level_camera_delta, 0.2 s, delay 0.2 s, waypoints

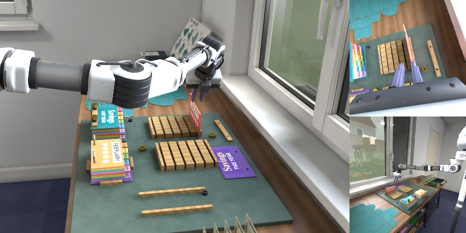R 85 468 1228, -12 86 49, 98 3 18, 18. Base. Camera 627, 1 40 92, 100 -2 0

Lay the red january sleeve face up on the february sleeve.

R507512508500500498499 B500500500
